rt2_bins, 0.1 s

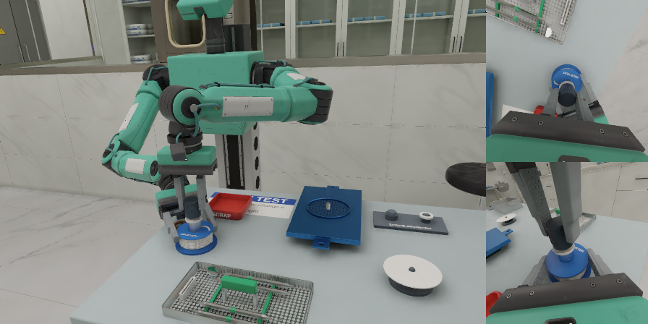R 746 218 31, 66 65 -37, 70 -71 1, 77. L 747 220 97, 0 -1 -100, 17 -99 0, 32. Base. Camera 1339 555 419, -89 -32 -33, -33 94 -5

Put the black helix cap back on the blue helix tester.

0 128 128 128 128 128 128 100 127 128 128 129 128 119 191 128 128 128
